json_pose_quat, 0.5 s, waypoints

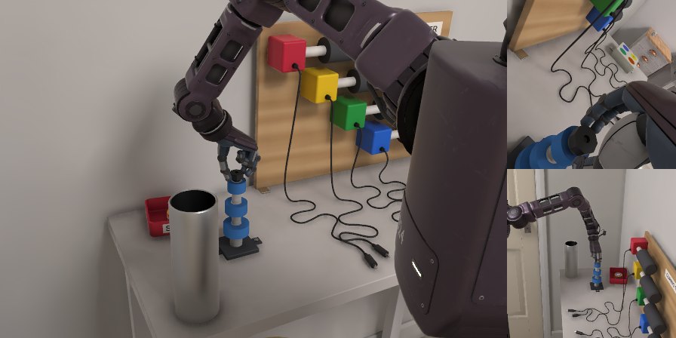R 319 -520 185, -1 0 -100, -81 -58 0, 30, tips 9 18 104, 20 59 105, 6 62 105, -8 36 47, -18 35 42. Base. Camera 255 379 642, 3 -89 -45, -100 -4 2
{"arm": {"position": [0.319, -0.520, 0.185], "rotation": [0.002, 0.889, -0.457, -0.002], "gripper": 0.030, "thumb": [0.009, 0.018, 0.104], "index": [0.020, 0.059, 0.105], "middle": [0.006, 0.062, 0.105], "ring": [-0.008, 0.036, 0.047], "little": [-0.018, 0.035, 0.042]}, "base": [0.000, 0.000, 0.000]}

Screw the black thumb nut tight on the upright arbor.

{"arm": {"position": [0.317, -0.522, 0.185], "rotation": [0.003, 0.996, -0.086, -0.003], "gripper": 0.031, "thumb": [0.012, 0.017, 0.105], "index": [0.020, 0.061, 0.105], "middle": [0.006, 0.061, 0.105], "ring": [-0.008, 0.034, 0.052], "little": [-0.017, 0.032, 0.047]}}
